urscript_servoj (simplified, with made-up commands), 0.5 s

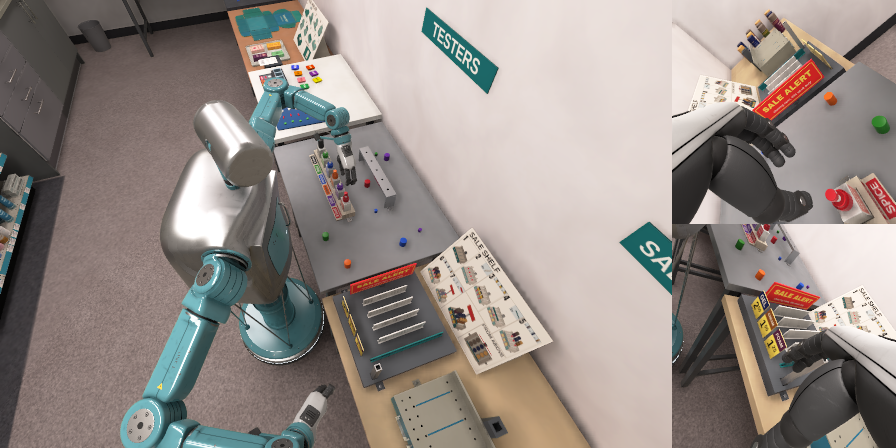R joints 124 116 -114 108 113 -80 -67, 280 -484 188, 0 0 -100, 51 86 0, 96, tips 15 -12 123, 24 105 124, 4 106 125. L joints -30 88 36 130 105 -58 -29, 347 293 220, 0 0 -100, -46 89 0, 39, tips 15 -20 124, 24 -74 125, 6 -74 125. Torso joints 342. Base. Camera 355 -535 1114, -4 56 -83, 100 4 -2
right: servoj([2.1672, 2.0188, -1.9850, 1.8768, 1.9728, -1.4045, -1.1692])
right: rq_move(0)
right: set_thumb([0.015, -0.012, 0.123])
right: set_index([0.024, 0.105, 0.124])
right: set_middle([0.004, 0.106, 0.125])
left: servoj([-0.5303, 1.5302, 0.6219, 2.2648, 1.8384, -1.0068, -0.5070])
left: rq_move(151)
left: set_thumb([0.015, -0.020, 0.124])
left: set_index([0.024, -0.074, 0.125])
left: set_middle([0.006, -0.074, 0.125])
set_torso([0.342])
set_base([0.000, 0.000, 0.0000])

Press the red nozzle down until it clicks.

right: set_index([0.023, 0.106, 0.124])
left: servoj([-0.7600, 1.8807, 0.5857, 1.9944, 2.3344, -1.0432, -1.4609])
left: rq_move(150)
set_base([0.000, 0.000, -0.0003])
